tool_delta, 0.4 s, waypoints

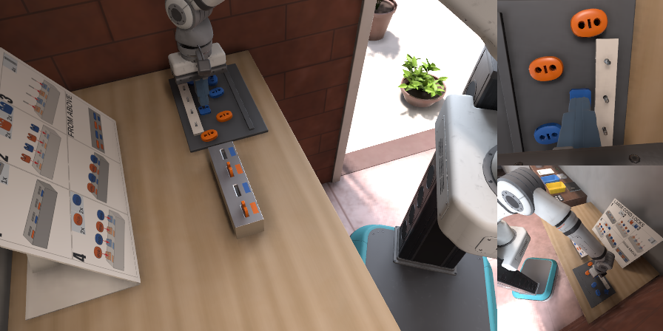R -136 616 698, -2 100 -3, -93 -3 -37, 0. Base. Camera 664, -4 78 63, 100 5 0

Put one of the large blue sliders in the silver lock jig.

R497500524503497498500 B500500500
